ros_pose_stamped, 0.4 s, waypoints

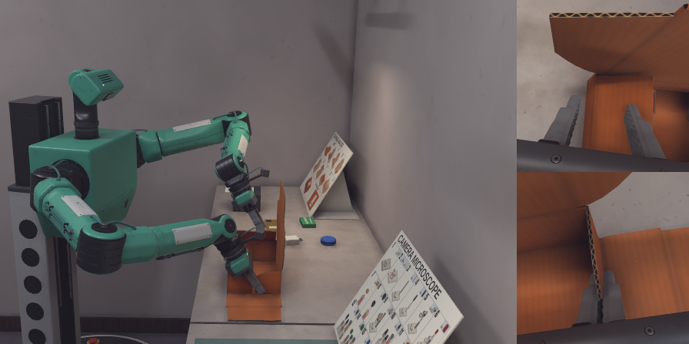R 655 -179 19, 53 13 -84, 25 -97 1, 2. L 607 43 119, 51 -7 -85, 15 -97 17, 50. Base. Camera 968 -1653 757, -21 94 -26, 98 22 2
right_pose: {position: {x: 0.6554, y: -0.1790, z: 0.0185}, orientation: {x: -0.951, y: -0.124, z: -0.283, w: 0.030}}
right_gripper: {position: 0.0024}
left_pose: {position: {x: 0.6068, y: 0.0426, z: 0.1191}, orientation: {x: 0.958, y: 0.093, z: 0.262, w: 0.063}}
left_gripper: {position: 0.0498}
base: {forward: 0.0000, left: 0.0000, turn_left: 0.000}

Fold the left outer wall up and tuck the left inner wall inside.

right_pose: {position: {x: 0.6555, y: -0.1803, z: 0.0067}, orientation: {x: -0.950, y: -0.128, z: -0.284, w: 0.024}}
right_gripper: {position: 0.0013}
left_pose: {position: {x: 0.6082, y: 0.0289, z: 0.0897}, orientation: {x: 0.959, y: 0.100, z: 0.264, w: 0.039}}
left_gripper: {position: 0.0598}
base: {forward: 0.0001, left: 0.0000, turn_left: 0.000}
